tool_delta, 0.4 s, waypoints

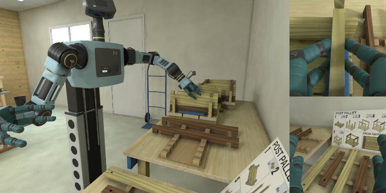R -285 157 431, 100 7 -2, -3 12 -99, 112, tips 19 -66 131, 19 66 131, -19 66 131, -19 -66 131. L 320 214 1048, 65 70 -30, -43 2 -90, 11, tips 19 14 129, 19 -13 130, -19 -13 131, -19 14 130. Base. Camera 399, 0 20 98, 100 1 0

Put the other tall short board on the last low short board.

R500500500500500500500 L498500501500500500502t500502500i500498500m500498500r500502500 B500500500
